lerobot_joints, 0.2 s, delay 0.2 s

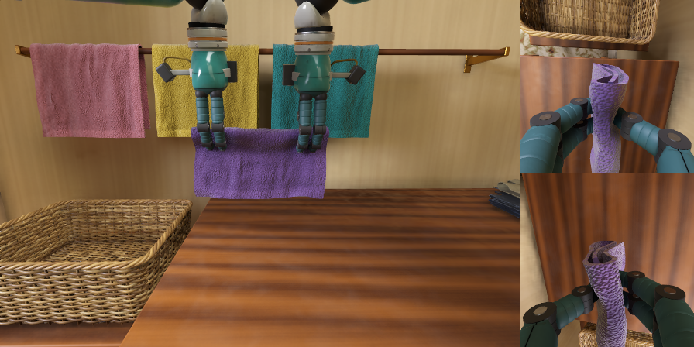R joints 121 47 -83 78 -91 81 58, 636 -83 938, 26 -1 -96, -96 -2 -26, 4, tips 0 -11 143, 12 10 145, -12 10 145. L joints 112 45 -67 79 -101 90 59, 631 80 942, 26 0 -97, 97 1 26, 3, tips 0 10 143, 12 -9 145, -12 -10 146. Torso joints 396. Base. Head 0 12. Camera 190 0 975, 98 0 -21, 0 -100 0
{"right_j1.pos": 120.9, "right_j2.pos": 46.7, "right_j3.pos": -82.7, "right_j4.pos": 78.3, "right_j5.pos": -91.1, "right_j6.pos": 81.0, "right_j7.pos": 57.8, "right_grip.pos": 3, "right_thumb_x.pos": 0.0, "right_thumb_y.pos": -10.8, "right_thumb_z.pos": 143.1, "right_index_x.pos": 11.5, "right_index_y.pos": 9.7, "right_index_z.pos": 145.1, "right_middle_x.pos": -11.5, "right_middle_y.pos": 10.4, "right_middle_z.pos": 145.3, "left_j1.pos": 112.2, "left_j2.pos": 44.9, "left_j3.pos": -67.0, "left_j4.pos": 79.3, "left_j5.pos": -100.6, "left_j6.pos": 90.2, "left_j7.pos": 58.8, "left_grip.pos": 2, "left_thumb_x.pos": 0.0, "left_thumb_y.pos": 10.4, "left_thumb_z.pos": 142.9, "left_index_x.pos": 11.5, "left_index_y.pos": -9.1, "left_index_z.pos": 145.2, "left_middle_x.pos": -11.5, "left_middle_y.pos": -9.7, "left_middle_z.pos": 145.8, "t1.pos": 395.8, "forward.pos": 0.0, "left.pos": 0.0, "turn_left.pos": 0.0, "pan.pos": 0.1, "tilt.pos": 12.0}

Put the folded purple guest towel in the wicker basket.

{"right_j1.pos": 120.9, "right_j2.pos": 46.7, "right_j3.pos": -82.7, "right_j4.pos": 78.3, "right_j5.pos": -91.1, "right_j6.pos": 81.0, "right_j7.pos": 57.8, "right_grip.pos": 0, "right_thumb_x.pos": 0.0, "right_thumb_y.pos": 8.3, "right_thumb_z.pos": 133.1, "right_index_x.pos": 11.5, "right_index_y.pos": -5.6, "right_index_z.pos": 138.1, "right_middle_x.pos": -11.5, "right_middle_y.pos": -6.1, "right_middle_z.pos": 137.4, "left_j1.pos": 112.2, "left_j2.pos": 45.0, "left_j3.pos": -67.0, "left_j4.pos": 79.3, "left_j5.pos": -100.6, "left_j6.pos": 90.2, "left_j7.pos": 58.8, "left_grip.pos": 0, "left_thumb_x.pos": 0.0, "left_thumb_y.pos": -8.5, "left_thumb_z.pos": 132.9, "left_index_x.pos": 11.5, "left_index_y.pos": 6.8, "left_index_z.pos": 137.3, "left_middle_x.pos": -11.5, "left_middle_y.pos": 7.5, "left_middle_z.pos": 137.6, "t1.pos": 395.8, "forward.pos": -1.7, "left.pos": 61.8, "turn_left.pos": 0.0, "pan.pos": 0.1, "tilt.pos": 12.0}
